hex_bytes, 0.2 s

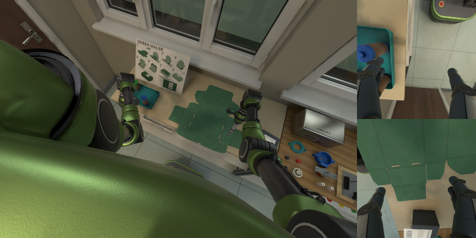R 354 891 341, 0 100 0, 43 0 90, 126, tips 0 -75 146, 12 74 147, -12 74 147. L -316 892 452, 0 100 0, -43 0 -90, 126, tips 0 75 145, 12 -74 147, -12 -74 147. Base. Camera 1014, 0 92 39, 100 0 0

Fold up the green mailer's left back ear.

8008078048008008000008008008008008008008008008008007F7803800800800000800800800800800800800800800800800800
